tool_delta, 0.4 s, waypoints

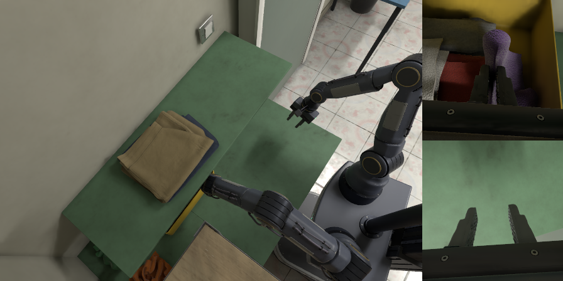R 271 1167 586, -32 95 -7, -68 -17 71, 40. L -238 1187 362, -65 63 42, 55 0 84, 9. Base. Camera 2070, -9 91 40, 100 10 0

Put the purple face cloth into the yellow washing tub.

R499500500500500499500 L488482512501493499496 B500500500
